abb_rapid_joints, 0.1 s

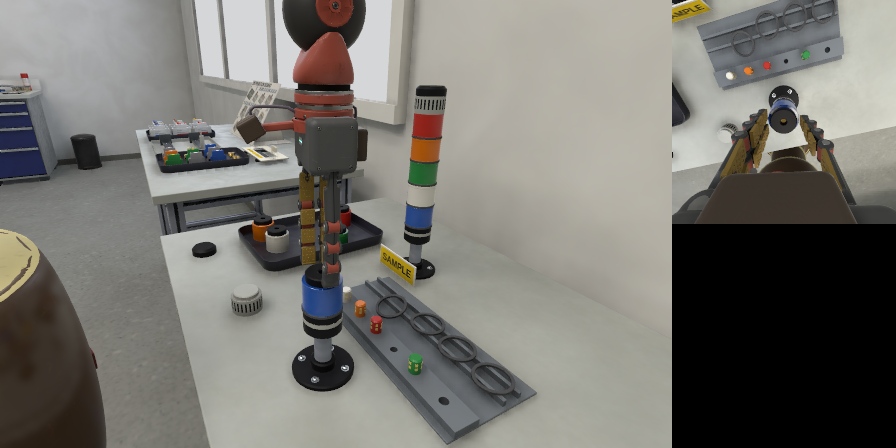R joints 35 6 32 107 0 35 -1, 415 -266 177, -1 0 -100, -56 -83 0, 52. Torso joints 208. Camera 93 -549 405, 71 58 -39, 63 -77 1
MoveAbsJ [34.8,6.1,32.1,106.8,0.1,35.3,-0.7], vmax, fine, tool0;
g_MoveTo 52.0;
Set_torso [207.6];

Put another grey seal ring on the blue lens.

MoveAbsJ [34.2,7.1,30.3,104.3,0.2,38.8,1.9], vmax, fine, tool0;
g_MoveTo 13.9;
